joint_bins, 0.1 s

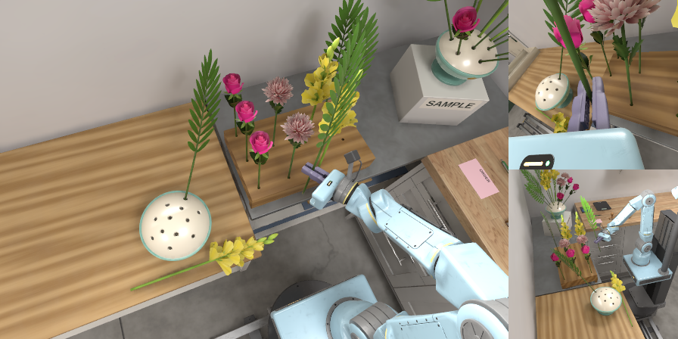R joints -7 -1 -20 142 -41 -61 -119, 482 30 1097, 85 48 -22, 44 -87 -21, 5. Torso joints 451. Base. Camera 269 315 1793, 34 -20 -92, -36 -93 7

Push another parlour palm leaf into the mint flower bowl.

121 130 136 124 134 138 122 24 128 128 128 128
